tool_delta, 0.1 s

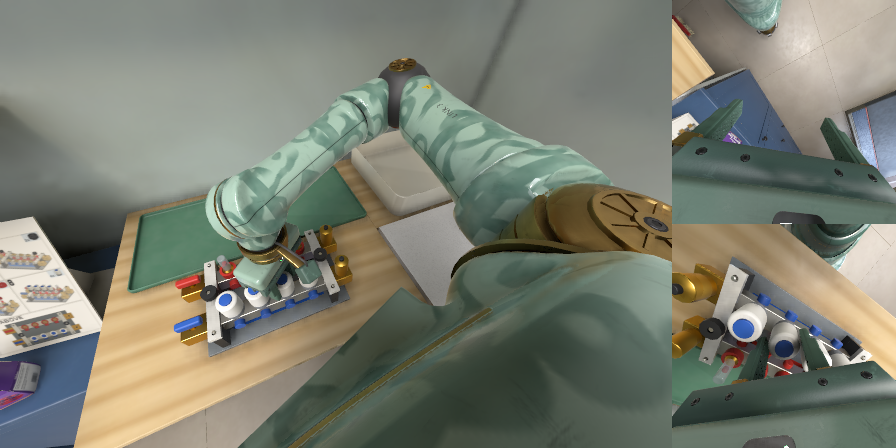R -102 405 195, 1 100 1, -38 1 -92, 43. L -446 286 -274, -1 100 0, -31 0 -95, 110. Base. Head -42 50. Camera 1409, 0 77 64, 100 0 0

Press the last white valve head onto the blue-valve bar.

R501495468500500500509 L500500500 B500500500
